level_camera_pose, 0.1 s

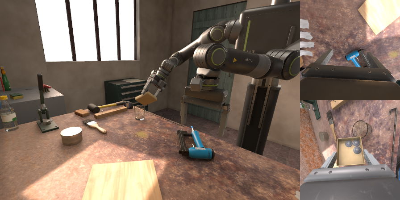R -4 232 852, -53 80 -27, 61 58 53, 84. L 163 212 433, 0 100 0, -76 0 65, 110. Camera 398, 0 29 96, 100 -2 0
R499558463447580473561558553084 L541553358500600500424500565110

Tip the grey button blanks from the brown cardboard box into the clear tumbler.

R499559464444578472562562548082
